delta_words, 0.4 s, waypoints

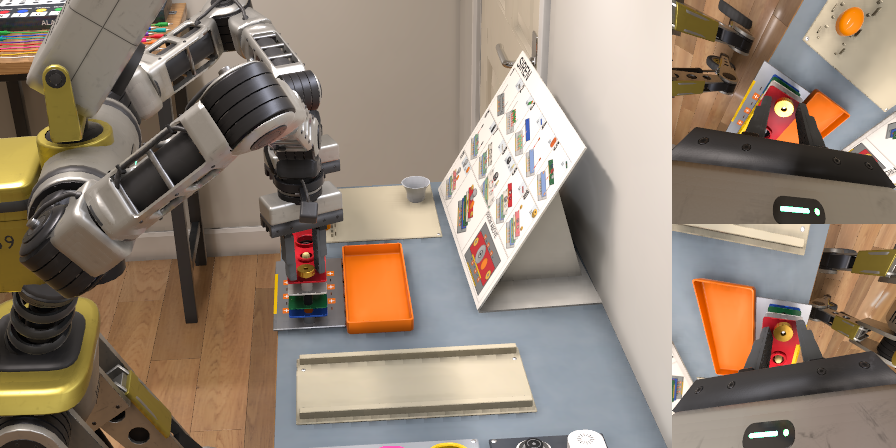R -83 814 1400, 0 100 0, -92 0 -40, 34. L -87 814 1571, 0 100 0, 92 0 39, 35. Base. Camera 912, -2 47 88, 100 5 0

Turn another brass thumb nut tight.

R right 1 ccw 54 open 6 L right 0 ccw 54 open 5 B500500500
